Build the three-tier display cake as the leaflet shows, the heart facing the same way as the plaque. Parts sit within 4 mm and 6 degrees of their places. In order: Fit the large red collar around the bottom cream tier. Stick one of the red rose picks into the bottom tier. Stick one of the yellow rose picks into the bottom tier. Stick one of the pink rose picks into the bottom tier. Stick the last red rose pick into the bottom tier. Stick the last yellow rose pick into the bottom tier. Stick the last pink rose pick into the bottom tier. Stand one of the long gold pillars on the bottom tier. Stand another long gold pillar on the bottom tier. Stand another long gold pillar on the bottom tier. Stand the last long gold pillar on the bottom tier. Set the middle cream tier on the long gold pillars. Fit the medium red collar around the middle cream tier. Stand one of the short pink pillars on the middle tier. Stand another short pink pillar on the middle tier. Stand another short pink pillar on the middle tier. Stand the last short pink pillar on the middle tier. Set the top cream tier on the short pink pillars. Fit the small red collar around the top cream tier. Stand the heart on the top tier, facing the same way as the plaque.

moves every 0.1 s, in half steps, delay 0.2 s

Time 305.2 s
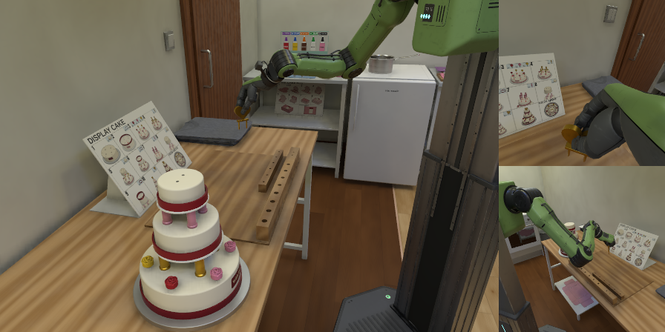C527 R485598562460590483456497590003t516537624i524554626m507555625r490542556e583566586

R402434452500482500500
R404436450500478502500
R414444451500478502500
R426452456500482500500
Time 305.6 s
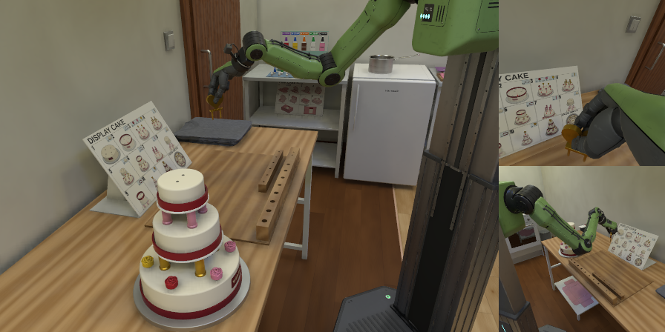C527 R464584552465591478447500585003t516537624i524554626m507555625r490542556e562568568

R445462466500486500500
R460470475500488502500
R479482486
hold
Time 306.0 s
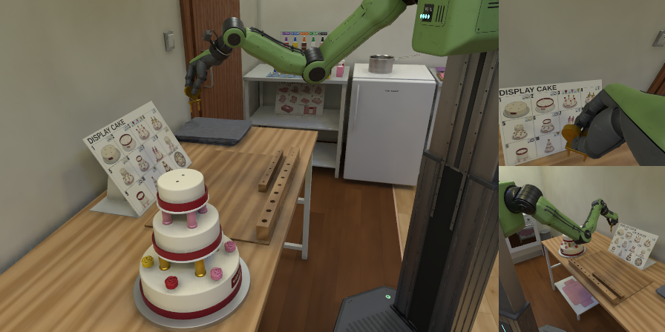C527 R449575543468591474437500577003t516537624i524554626m507555625r490542556e547562555

hold
hold
hold
hold
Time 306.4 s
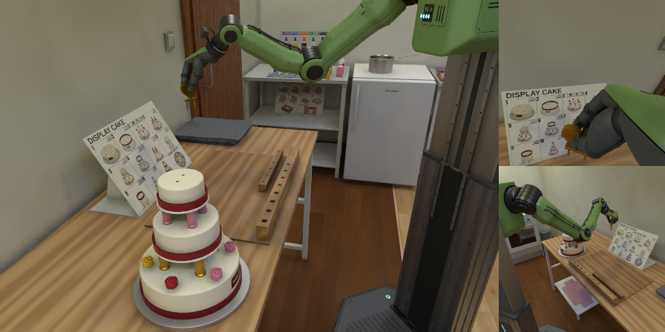C527 R447574542468591474435499576003t516537624i524554626m507555625r490542556e545560553

B500500502
R500500500 B500500511
B500500525
R500500496 B500500539
B500500551
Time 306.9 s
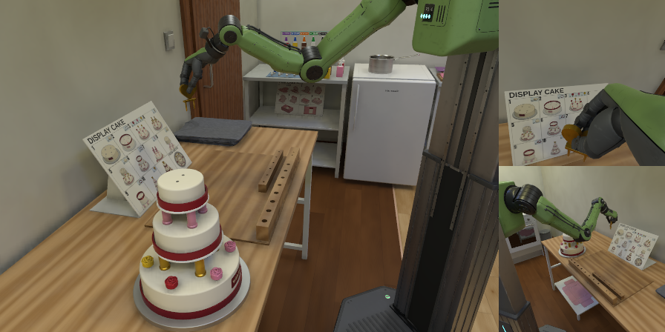C527 R447574538468591473434499575003t516537624i524554626m507555625r490542556e545560552

R500500494 B500500561
R500498496 B500500569
B500500573
B500500575
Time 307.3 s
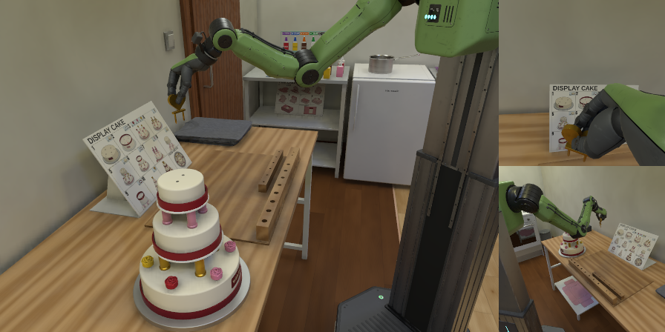C527 R443574507473591468423500563003t516537624i524554626m507555625r490542556e538560539

R500500498500500500500 B500500575
B500500574
B500500568
B500500559
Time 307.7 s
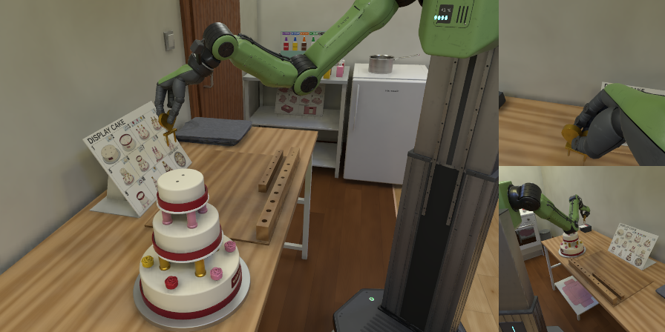C527 R446574464481591463411500545003t516537624i524554626m507555625r490542556e532560516

R501498503 B500500549
B500500537
R500500504 B500500525
hold
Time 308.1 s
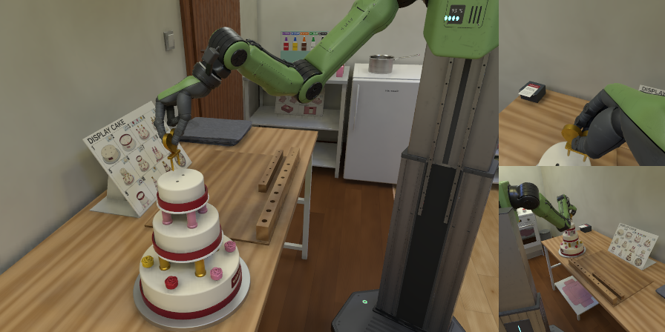C527 R455574433488591460404500529003t516537624i524554626m507555625r490542556e531560497

R498500503t503518493r500501499
hold
hold
hold
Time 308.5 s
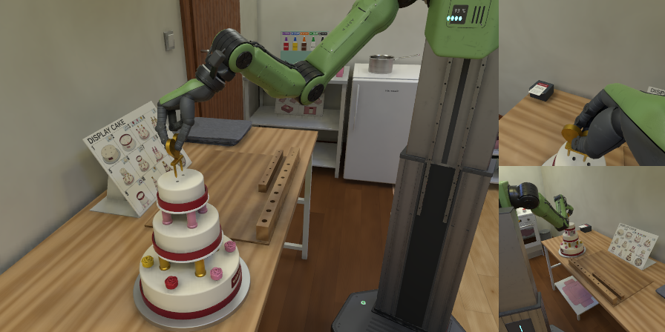C527 R457574428488591460404499526003t516537624i524554626m507555625r490543556e531560493

hold
R503504506498500503500
R504510514497500505500
R503512515
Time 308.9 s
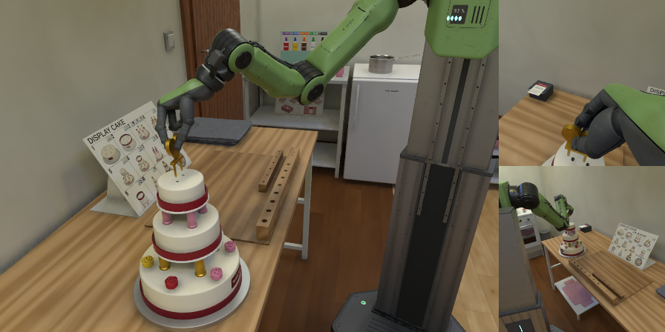C527 R457574428488591460404499527003t516537624i524554626m507555625r490543556e531560493

R501510510499500502500
R501506503499500502500
hold
hold
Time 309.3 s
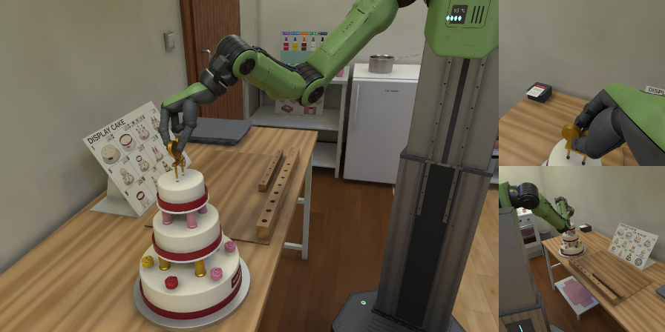C527 R457576431485590459404497527003t516537624i524554626m507555625r490543556e532562497

hold
hold
R501504503
R501508503
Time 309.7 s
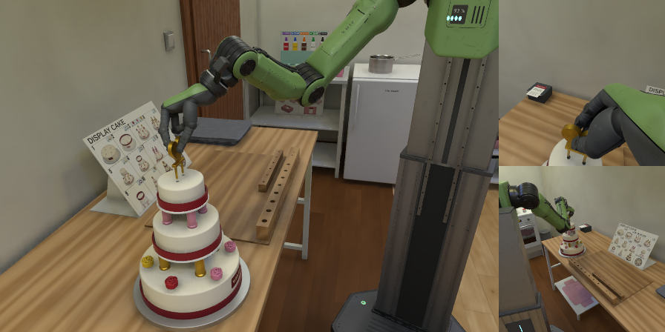C527 R457576431485590459404497527003t516537624i524554626m507555625r490543556e532563497

R499510502
R500510500
R500510500
R500510500
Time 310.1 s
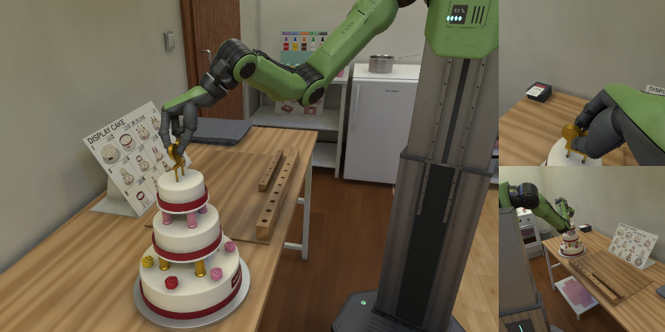C527 R457578431485590459404497527003t516537624i524554626m507555625r490543556e533563498

R500510500498502499500
R502512501
R502512501
R500512500
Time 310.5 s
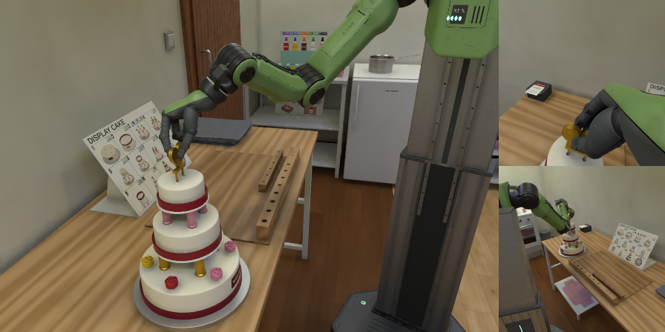C527 R457580431486590458404497528003t516537624i524554626m507555625r490543556e533564498

R500510500
R500510500500500500500
R500510500
R500510500
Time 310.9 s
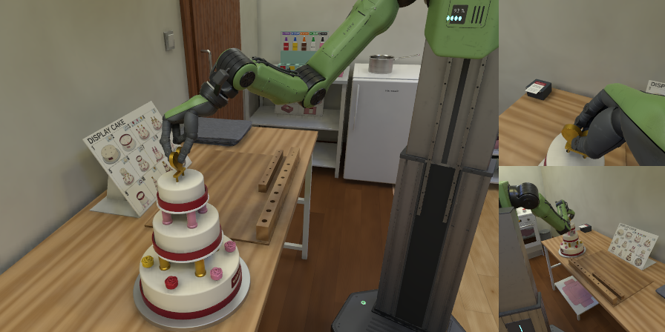C527 R457583431486590458404498527003t516537624i524554626m507555625r490543556e534564499

R500510500
R501510498500500500500
hold
hold
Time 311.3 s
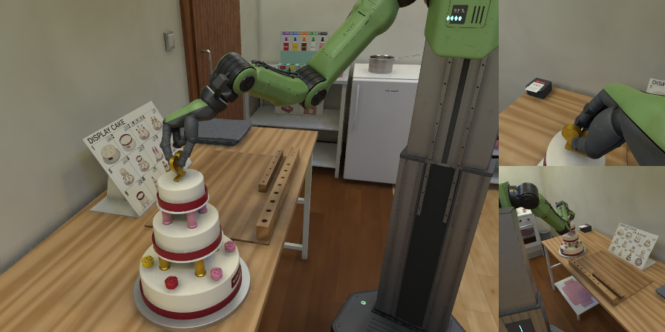C527 R457585431486590458404498527003t516537624i524554626m507555625r490543556e534565499

hold
Rt501514495i498492497m499494497
Rt500505499i499497499m500498499
R500500500t500499500i500501500m500501500
R500498500t500498500i500502500m500502500
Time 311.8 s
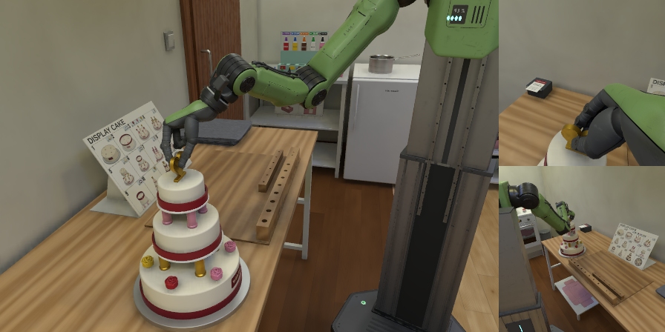C527 R457585431486589458404498527003t516536624i524554626m507555625r490543556e534565499

Rt500497500i500503500m500503500
R500496500t500496500i500504500m500504500
Rt500489500i500513500m500512500r500498504
R500492500t499482500i499518500m500519500r500497506
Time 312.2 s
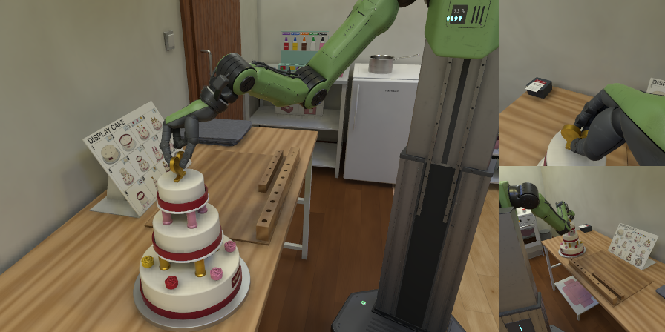C527 R457585431486590458404498527009t516533625i524557626m507557625r490543556e534565499

R500478500500502500500t499477500i499525500m500523500r500497507
R502460501500504500500t499480500i500521500m500521500r500499506
R508438502500506500500r500500504
R518424505500506500500i500506499r500500503
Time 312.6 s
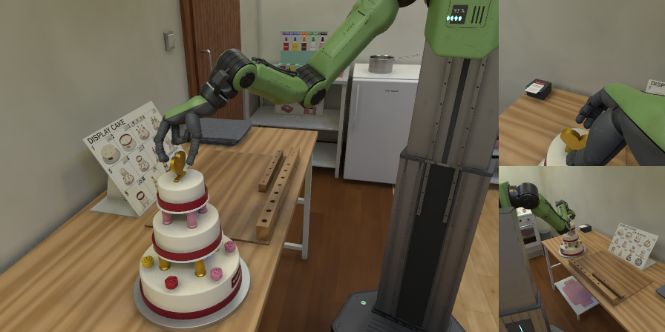C527 R457582431486590458404498528052t515513625i524580626m507580626r490540562e534564499

R540432514500504500500
R565452523501504498500
R577472530m499501500
R577484530
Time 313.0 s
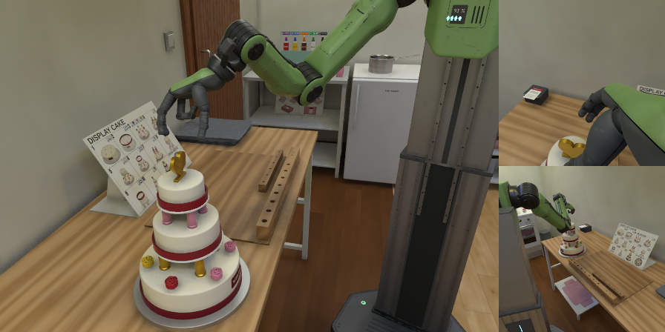C527 R463568433484590458405498532070t515504625i524589625m507589625r490540566e532562498

R568494525500500500500
R552498518
R529500510
hold
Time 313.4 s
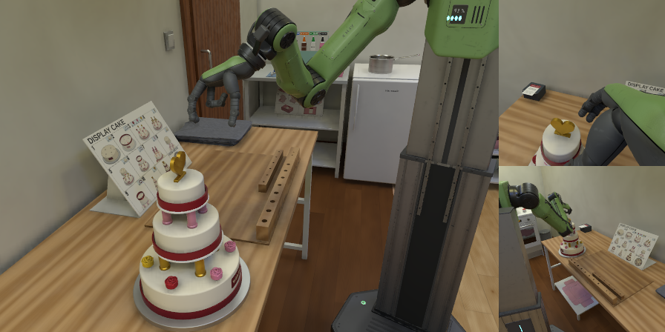C527 R478564440484589458406498533071t515504625i524590625m506589625r490540566e535566505

hold
hold
hold
hold
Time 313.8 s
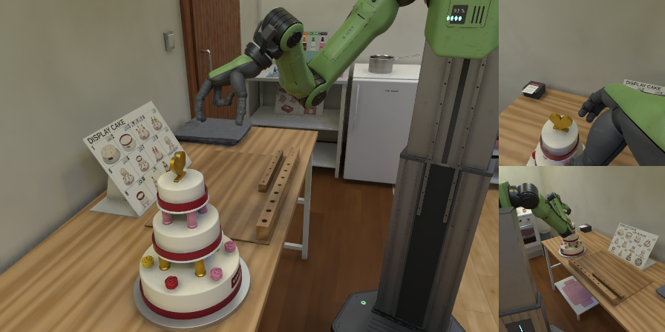C527 R480564440484590459406498533071t515504625i524590625m506590625r490540566e536567506

hold
hold
hold
hold
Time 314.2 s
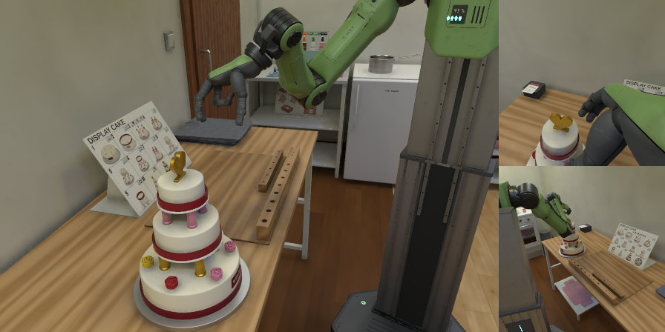C527 R480564440484590459405498533071t515504625i524590625m506590625r490540566e536567506

hold
hold
hold
hold
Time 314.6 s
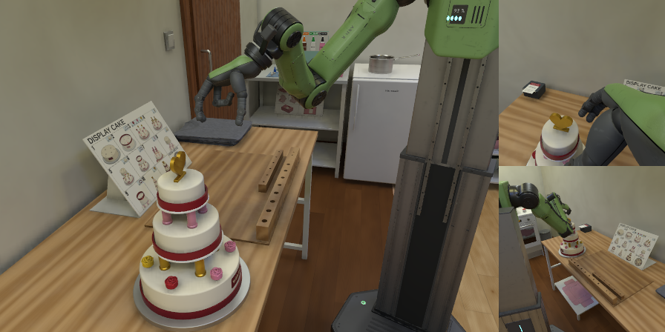C527 R480564440484590459405498533071t515504625i524590625m506590625r490540566e536567506

done
